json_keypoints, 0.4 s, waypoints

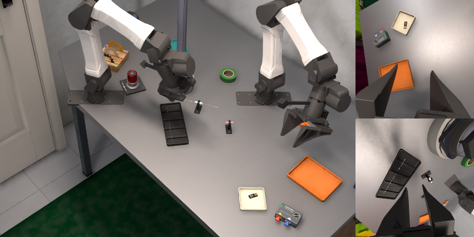R 143 -27 99, -6 39 -92, -80 53 28, 34. L 337 330 111, 43 -28 -86, -89 -29 -35, 75. Camera 1420 -70 1410, -67 3 -74, 2 100 3
{"right": {"points": [150.6, -73.5, 209.7, 164.4, -41.6, 91.7, 121.3, -12.8, 106.8]}, "left": {"points": [285.3, 363.3, 214.2, 294.8, 316.1, 94.4, 379.3, 343.8, 127.9]}}

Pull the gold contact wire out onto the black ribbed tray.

{"right": {"points": [118.8, -59.9, 180.6, 132.3, -22.4, 64.2, 83.0, -4.3, 76.9]}}
